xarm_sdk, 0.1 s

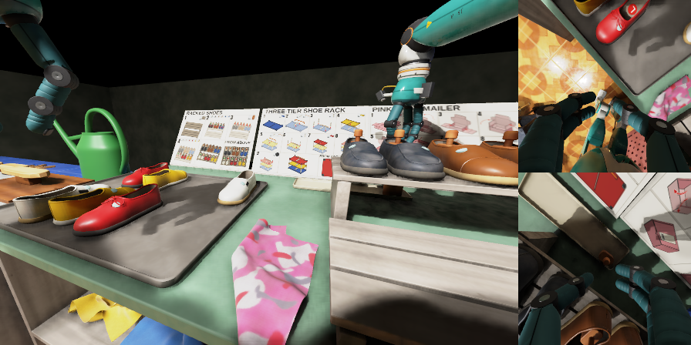R 684 -370 160, 2 0 -100, 42 -91 0, 31, tips 0 -25 145, 12 23 147, -12 23 147. L 380 248 207, 1 0 -100, 43 -90 0, 24, tips 0 21 146, 12 -20 146, -12 -20 146. Base. Head 0 15. Camera 190 0 203, 97 0 -26, 0 -100 0
right.set_servo_cartesian([684.3, -369.7, 159.7, 179.8, -1.0, 25.1])
right.set_gripper_position(209)
right.move_thumb(0.0, -24.7, 145.5)
right.move_index(11.5, 23.4, 146.5)
right.move_middle(-11.5, 23.3, 146.6)
left.set_servo_cartesian([380.2, 248.3, 207.3, 179.9, -0.4, 25.3])
left.set_gripper_position(164)
left.move_thumb(0.0, 21.1, 145.6)
left.move_index(11.5, -20.3, 146.5)
left.move_middle(-11.5, -20.3, 146.2)
base.move(0.0, 0.0, 0.0)
head.move(0.0, 15.0)

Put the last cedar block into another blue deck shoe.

right.set_servo_cartesian([682.3, -368.2, 132.1, 180.0, -0.2, 25.0])
right.set_gripper_position(208)
right.move_thumb(0.0, -24.2, 145.4)
right.move_index(11.5, 23.0, 146.4)
right.move_middle(-11.5, 23.4, 146.5)
left.set_servo_cartesian([380.5, 248.2, 207.0, 179.9, -0.4, 25.3])
left.set_gripper_position(167)
left.move_thumb(0.0, 20.7, 145.4)
left.move_index(11.5, -19.8, 146.7)
left.move_middle(-11.5, -20.4, 146.1)
